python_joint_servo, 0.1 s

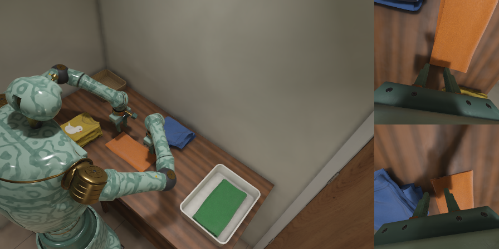R joints 63 28 -65 92 101 -121 7, 498 -141 80, 0 -1 -100, -100 0 0, 36. L joints 90 23 -103 90 108 -88 6, 488 86 81, 0 0 -100, -100 -1 0, 36. Torso joints 320. Base. Camera -138 -698 1249, 57 34 -75, 61 -78 10
right.servo_j([1.103, 0.480, -1.130, 1.606, 1.758, -2.110, 0.118])
right.gripper.move(0.036)
left.servo_j([1.567, 0.395, -1.795, 1.573, 1.889, -1.538, 0.101])
left.gripper.move(0.036)
torso.move(0.320)
base.move(0.000, 0.000, 0.000)

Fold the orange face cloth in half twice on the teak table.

right.servo_j([1.107, 0.468, -1.131, 1.600, 1.761, -2.117, 0.076])
left.servo_j([1.572, 0.406, -1.804, 1.604, 1.870, -1.523, 0.169])
